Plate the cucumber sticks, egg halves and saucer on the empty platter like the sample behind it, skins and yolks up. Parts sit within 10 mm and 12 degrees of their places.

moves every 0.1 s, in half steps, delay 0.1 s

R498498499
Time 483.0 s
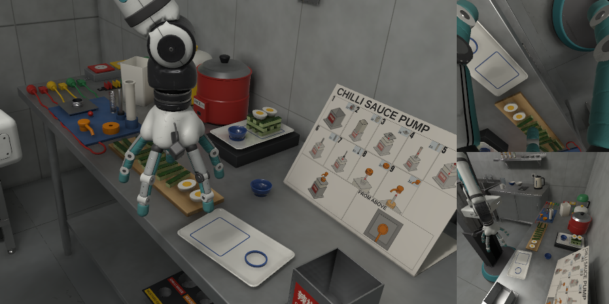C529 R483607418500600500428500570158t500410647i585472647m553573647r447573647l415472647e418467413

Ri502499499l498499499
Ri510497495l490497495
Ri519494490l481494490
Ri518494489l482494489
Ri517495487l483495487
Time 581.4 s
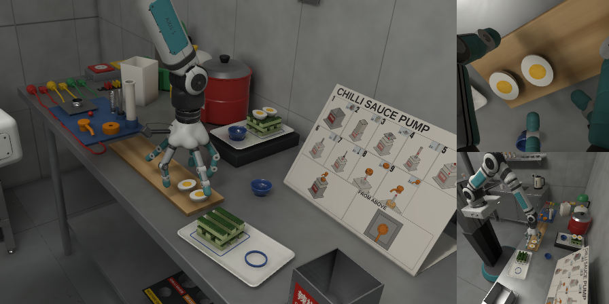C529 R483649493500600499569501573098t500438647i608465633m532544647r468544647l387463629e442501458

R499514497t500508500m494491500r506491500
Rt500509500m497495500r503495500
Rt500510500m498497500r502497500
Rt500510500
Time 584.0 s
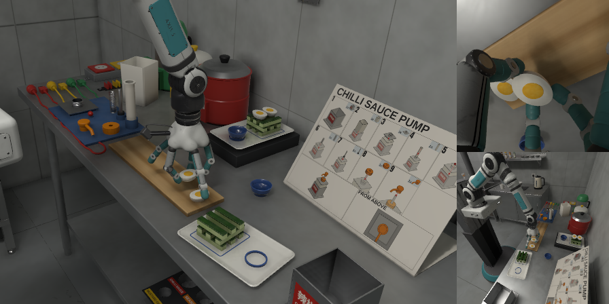C529 R484647491500600500571499570042t500472646i604466637m517523647r482524647l396466637e442500457

R536458418499496502500i497501502l501500500
R541468413r503497499l501500500
R543478412500498500500
R541490411498496499500l501500501
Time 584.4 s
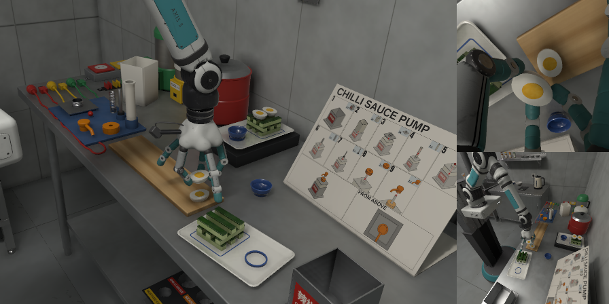C529 R492639474500600501570500572041t500472646i600467639m517523647r482524647l399467639e443492446

R536498418
R532504429500498500500
R524510449
R512518470
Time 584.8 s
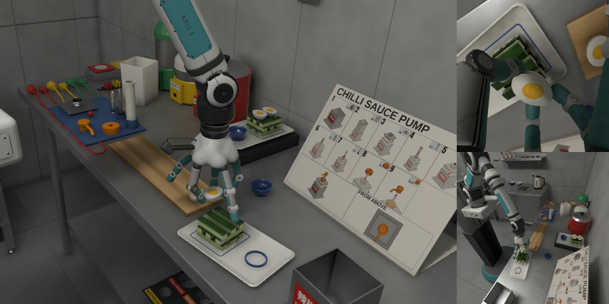C529 R501639457499600501568500573041t500472646i600467639m517523647r482524647l400467639e448492436

R503518486
hold
hold
hold
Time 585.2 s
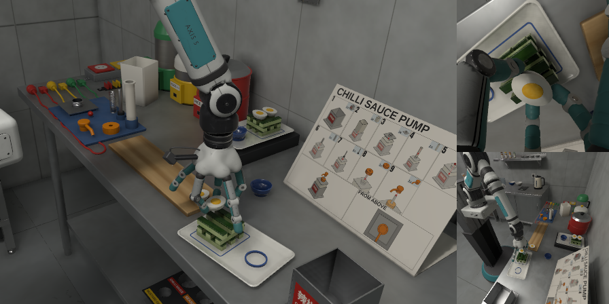C529 R502643454500600500568500573041t500472646i600467639m517523647r482524647l400467639e450494435

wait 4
R497498501
Rm497498499r504497498
hold
hold
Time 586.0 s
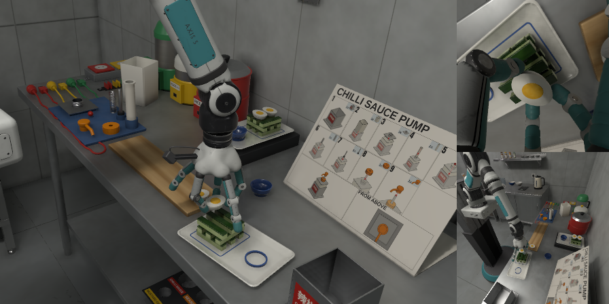C529 R502642455500600500568500573041t500472646i600467639m517523647r482524647l400467639e450494435

R501514498
R501528498
R500530500
R498522499
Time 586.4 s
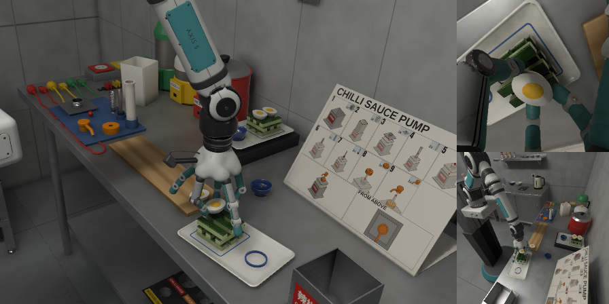C529 R502646454500600500568500573041t500472646i600467639m517523647r483524646l400467639e452496435

R496512499
hold
hold
Rt500502499m498499499r502499499
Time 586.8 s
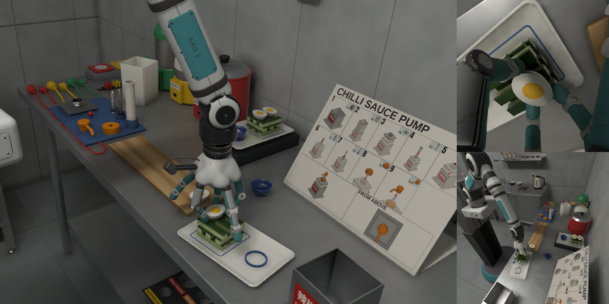C529 R502649455500600500568500573041t500472646i600467639m517523647r483524646l400467639e453499436

Rt500499500m500499500r500499500
Rm500501500r500501500
Rt500499500m501501500r500501500
R499500497t500499500r499501500
Rt500498500m501502500r499502500
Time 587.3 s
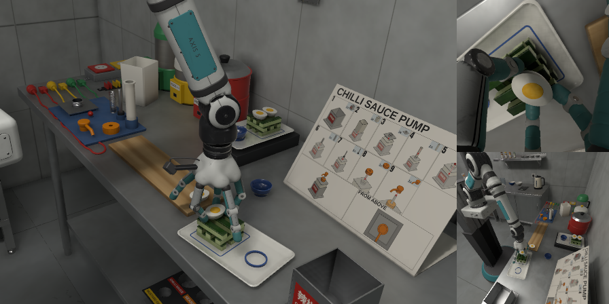C529 R502649455500600500568500573043t500471646i600467639m517523647r482525646l400467639e453499436

Rt500494500i501500499m503505500r497505500l499500499
R498498499t500489500i507498495m506510500r494509500l493498495
R498484499t500487500i510497493m508512500r492511500l491497493
R499468502500502500500t500492500i509497493m505507500r493509500l491497493
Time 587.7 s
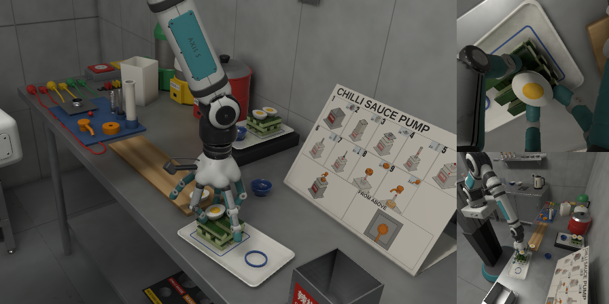C529 R502649455500600500568500573054t500465646i602467638m520528646r480529646l398467638e453499436

R493468517500508500500t500499500i506498495m501502500r498502500l494498494
R485478537498516499500i503499497m499499500r501498500l496499496
R480488552498528499500t500502500i504499496
R476496561501538498500i503499497r502498500l498499498
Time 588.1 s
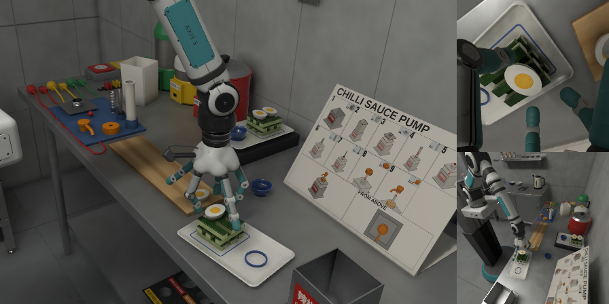C529 R500643459500600500573500569068t500458646i610464632m524534646r474535646l391464632e450495438

R475502565501544498500i503499497m500499500l498499498
R475506565500546500500
R476512561502544501500l496499496
R479520554502540501500
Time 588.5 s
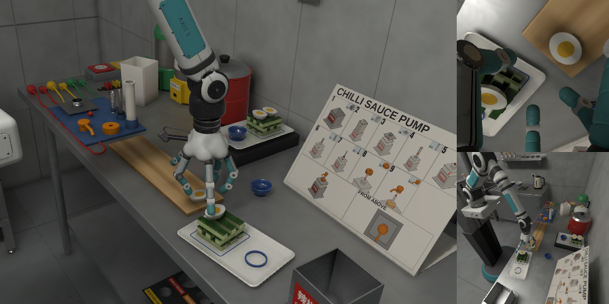C529 R495644473501600499591500542065t500459646i611464631m524533646r476533646l392465633e446496446

R487528540502532501500
R491534524500522500500
R494532510501512498500
R497526501
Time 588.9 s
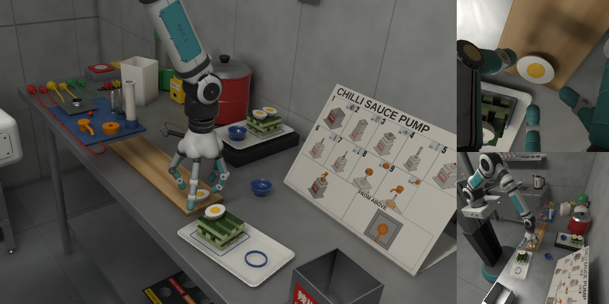C529 R492650483500600499598500518065t500459646i611464631m524533646r476533646l392465633e447501452

R499514497
hold
hold
hold
hold
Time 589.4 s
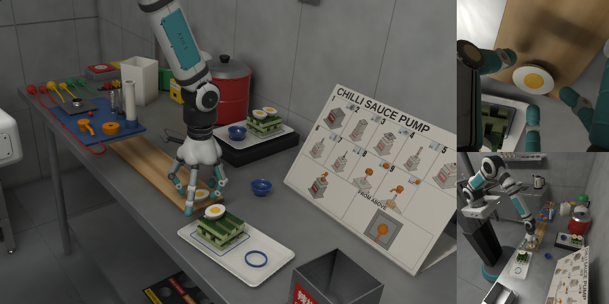C529 R491654483501600500599499516065t500459646i611464631m524533646r476533646l392465633e448504454

R501512498t500503500i502499498m498498500r501498500
R501522498t500506500m496495500r503495500
R498516499501502503500t500509500m494493500r505493500
R498504499t500510500i501500499m494491500r506491500
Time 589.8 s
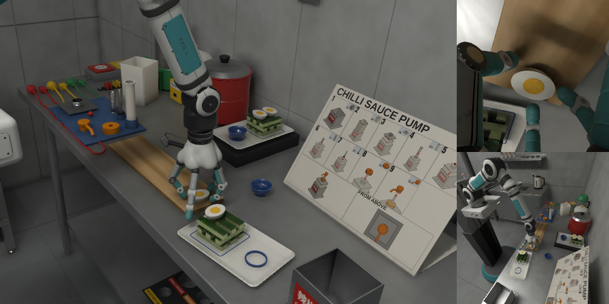C529 R492657483500600500599500516057t500464646i612463630m522530646r478530646l392465633e449506454

R499498497500500500500t500510500m494491500r506491500
Rt500502499i499500500m499498499r501499499
Rt500503499i498501502m498498499r501498499l499500499
R499496497t500504499i497501503m498497499r502497499l501500500
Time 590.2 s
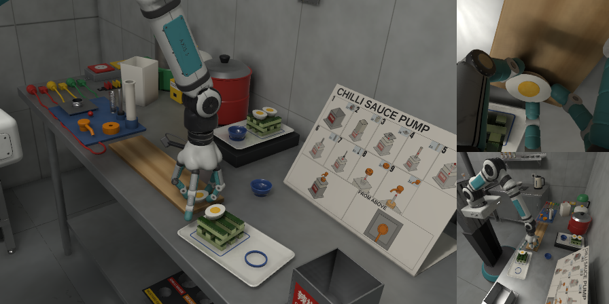C529 R492657483500600500599500516042t500471646i610464632m517523646r482524646l392465633e449506454

R499484497t500504499i498501502l501500501
R499468497i498501502
R503454493i498501502m498498499l499500499
R509446482500498500500
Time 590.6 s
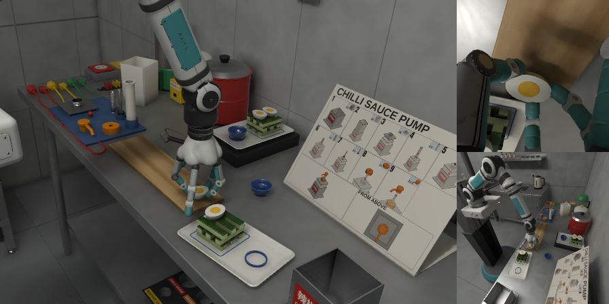C529 R491653483500600500599500516040t500473646i607465634m517522647r483523646l394465635e448504453

R520446459500496500500
R531452437500494500500i499500501l503501502
R538460425500492500500
R541470422500492500500l504501503
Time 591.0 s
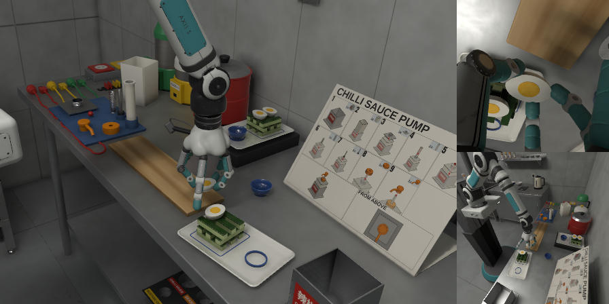C529 R497642473500600500598500520040t500473646i606466635m517522647r483523646l396466636e446496446

R542484420500494500500
R539494421500494500500
R534502430500494500500
R528506444498496499500
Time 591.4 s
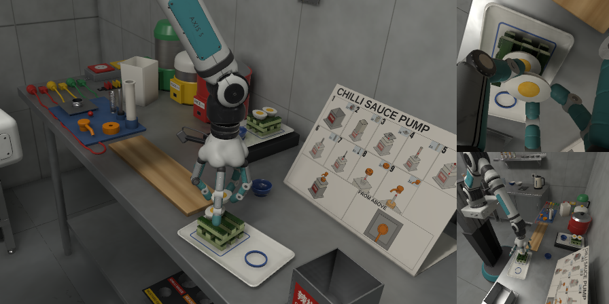C529 R506639456500600501597500525040t500473646i606466636m517522647r483523646l399467639e449494435

R516514465498498499500
R507518483
R502512494
hold
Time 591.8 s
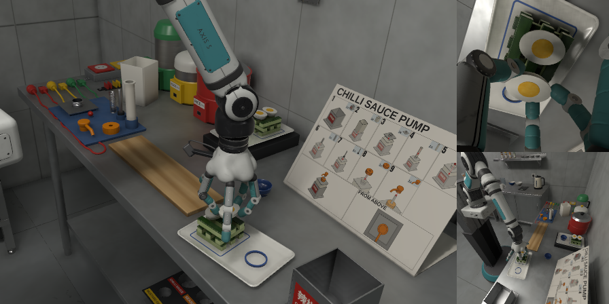C529 R510642449500600500596500526040t500473646i606466636m517522646r483523646l399467639e453496431

R498498499
hold
R498500499
R496510499
R494520498
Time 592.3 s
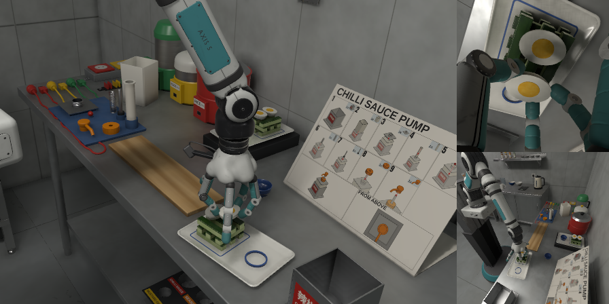C529 R510643449500600500597500526040t500473646i606466636m517522646r483523646l399467639e453497432

R496524499
R498520499
hold
hold
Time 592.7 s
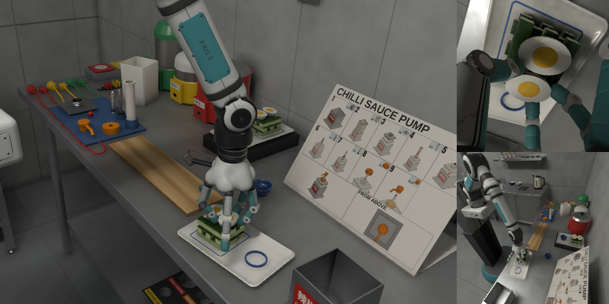C529 R509648449500600500597500526040t500473646i606466636m517522646r483523646l399467639e455500432

R498498499
hold
Rt500502499m498499499r502498499
Rt500501500m499500500r501499500
R498498499500498500500t500499500m501500500r500501500
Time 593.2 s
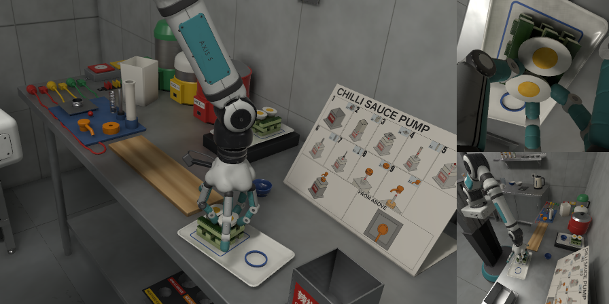C529 R509648449500600500597500526040t500472646i606466636m516523646r483523646l399467639e456500432

Rm501501500
Rt500499500r499501500
R498498499500502500500t500499500m501501500r499501500
Rt500497500m502503500r498502500
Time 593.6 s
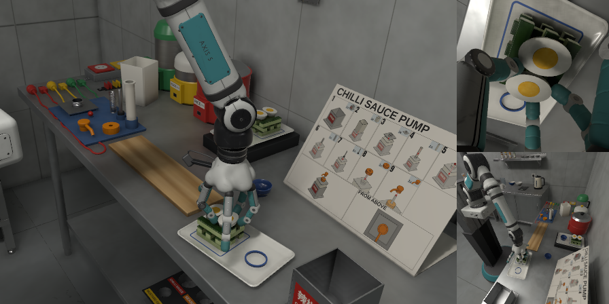C529 R509648449500600500596500527043t500471646i606466636m518523647r482525647l399467639e456500432

Rt500493500i502499498m504506500r496505500l496499497
R499496497t500490500i505498496m505508500r495508500l493498494
R499482497t500489500i506498495m506509500r494509500l491497493
R499468502t500491500i505499496m506508500r494508500l493498494
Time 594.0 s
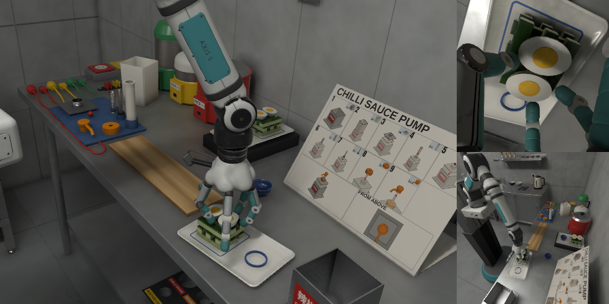C529 R509647449500600500597500526059t500462647i609464633m522530647r478531647l394466635e456500432

R506470522500496500500t500494500i503499497r496505500l495498496
R517478543500490500500m502503500
R528488567500482500500l496499496
R536496585500476500500i503499497l497499497
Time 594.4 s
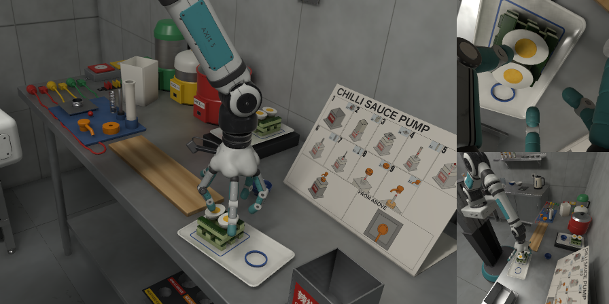C529 R512642456500600500595500531074t500455647i611464631m527536647r473537647l389464631e453498434

R539502593500472500500i503499497
R539504593501468498500
R538508590501466498500
R538514590503468499500
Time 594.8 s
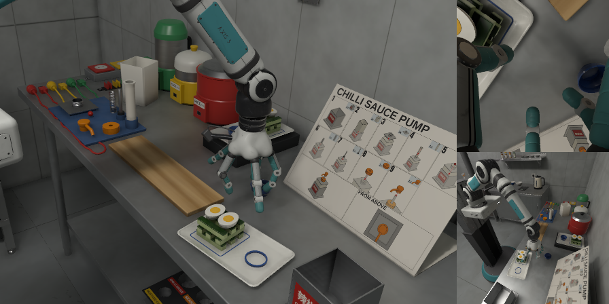C529 R521642476500600499585500552075t500454647i612464630m527537647r473537647l389464631e455507444

R537520587502470501500
R533524580500474500500
R525530561501482498500
R518532541503488499500
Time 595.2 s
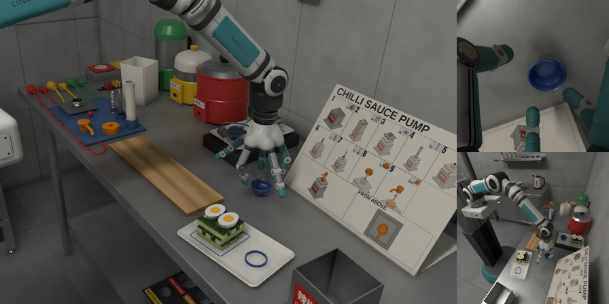C529 R529648495500600499572501569075t500454647i612464630m527537647r473537647l389464631e458522453

R510530519
R500526504
R498514499501500498500
hold
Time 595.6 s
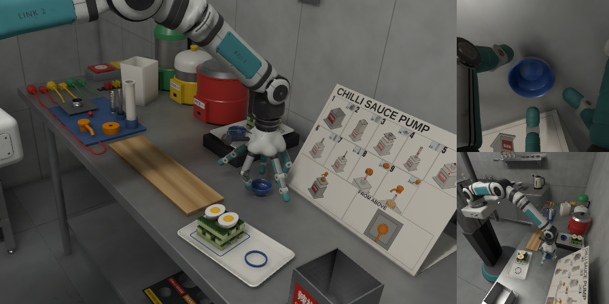C529 R531654499500600500570500572075t500454647i612464630m527537647r473537647l389464631e460532456

hold
hold
R501516496t500503500i501500499m498497500r502497500
R502532494t500507500m496494500r504494500
R500524494t500510500m494492500r506492500
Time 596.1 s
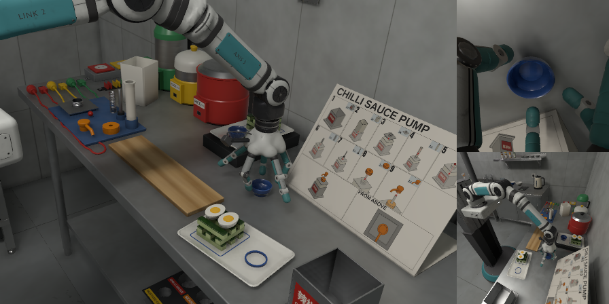C529 R531656499500600500569500572074t500455647i612464630m526536647r473536647l389464631e460534456

R501504498t500511500m493491500r507491500
Rt500510500m494491500r507491500
Rt500503499m498497499r502497499l499500499
Rt500506497i499500501m497496497r503496497l502501502
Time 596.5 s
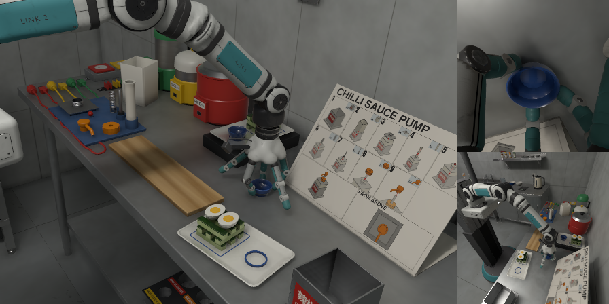C529 R532659499500600500569500572051t500467647i611464631m520527647r480527647l389464631e460537456

R499496497i495502504l506502505
R499482497t500508497i493502506m496495498r504495498l507502506
R499464497t500507498i494502505l507502505
R498450489500498500500i494502505l506502505
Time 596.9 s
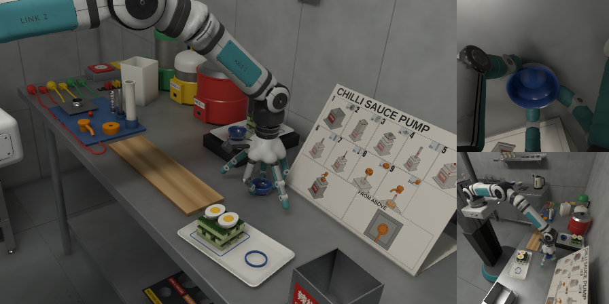C529 R532658499500600500569500572050t500467646i606466635m520527646r480527646l394466635e460535456

R496442473500496500500l505502503
R494446444500492500500l505502503
R492454417500490500500
R491460406500488500500l505502503
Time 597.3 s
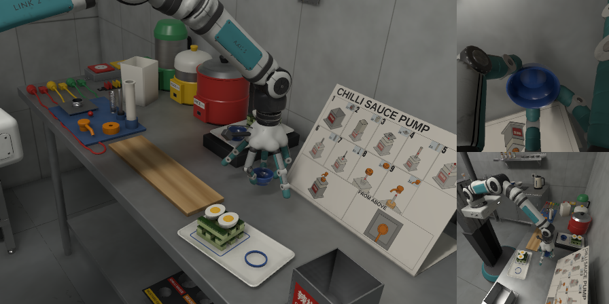C529 R531647492500600500567500574050t500467646i601467640m520527646r480527646l401468640e459523452

R490464404500488500500l505502503
R489472401499488502500
R491478402499488502500l503501502
R489486401500486500500
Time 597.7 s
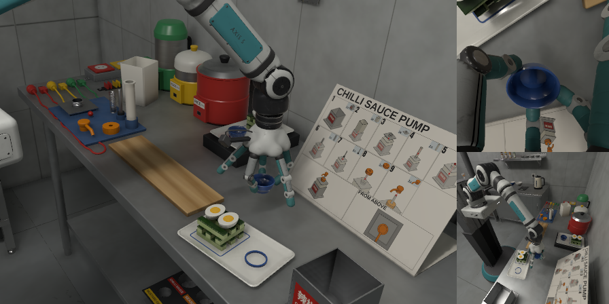C529 R529639471500600500560499580050t500467646i600468640m520527646r480527646l407470643e458509441

R490494399500486500500
R490498399497488501500
R491500402498490499500l500499499
R490502415500492500500
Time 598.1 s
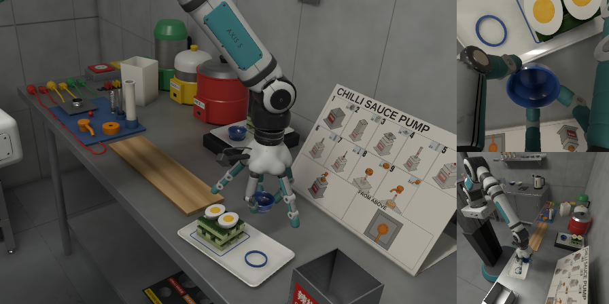C529 R527638449500600500551500586050t500467646i600468640m520527646r480527646l408471645e458503430

R490506432500492500500
R493512457m496494498l502501501
R498518478
R497512492
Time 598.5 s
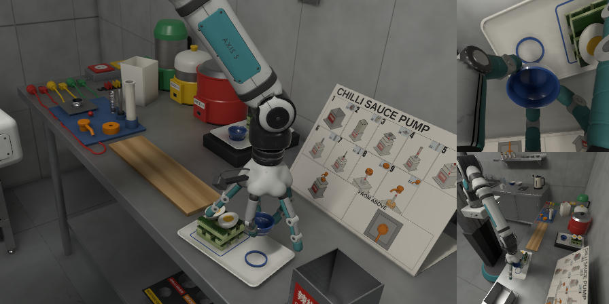C529 R526640434500600501546499589050t500467646i600468640m520527646r480527646l409470644e458501423

R497502497
hold
hold
R499526502
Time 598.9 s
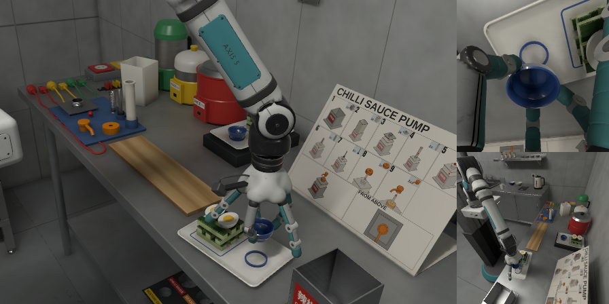C529 R526642433500600500547500589050t500467646i600468640m520527646r481527646l410471645e459502422

R499554504
R499562504
R497552501498500499500
R498538499
